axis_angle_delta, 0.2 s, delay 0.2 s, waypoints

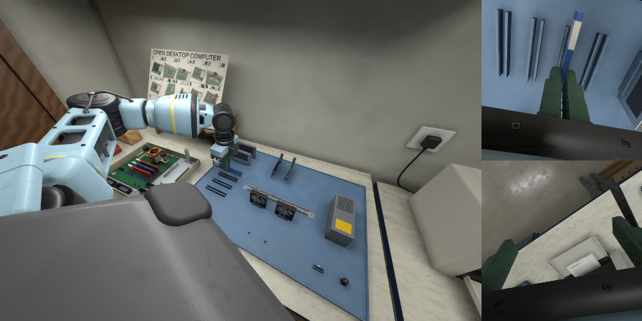R 331 -374 400, 0 0 -100, 0 100 0, 110. L 440 445 73, 0 0 -100, 95 32 0, 4. Base. Head 49 41. Camera 180 63 508, 49 56 -66, 75 -66 0

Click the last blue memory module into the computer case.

right position: 0.0 0.0 0.0; rotation: -0.35 0.94 -0.01 0.1
left position: -0.7 0.7 2.3; rotation: -0.54 -0.30 0.79 0.7; gripper: 0.0
base: 0.0 0.0 0.0
head: -0.1 0.0
